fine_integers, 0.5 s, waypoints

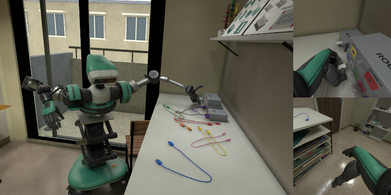R 416 -337 72, 15 44 -88, 94 -34 -1, 96, tips 15 -12 123, 21 106 124, 4 106 125, -13 107 122, -28 104 102. L 395 849 20, 36 45 -81, 78 -62 1, 4, tips 17 -33 107, 18 -59 108, 7 -44 66, -10 -42 59, -21 -40 54. Base. Camera 1568 -481 568, -81 51 -29, 52 85 5
41625,-33689,7172,-22933,-16056,-5559,9600,1496,-1204,12306,2110,10565,12424,396,10633,12532,-1254,10669,12163,-2814,10436,10223,39545,84947,1950,-24892,-12094,-8021,387,1726,-3261,10658,1817,-5934,10769,663,-4363,6623,-1006,-4151,5906,-2141,-4018,5359,0,0,0

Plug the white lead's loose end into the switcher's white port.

41628,-33689,7156,-22930,-16057,-5557,9600,1492,-1200,12307,2112,10562,12425,393,10631,12533,-1256,10666,12164,-2815,10434,10224,40307,85620,1983,-25481,-11507,-8012,0,1726,-3449,10568,1865,-5593,10570,663,-4396,6743,-1019,-4153,5908,-2076,-3985,5484,4,7,-2
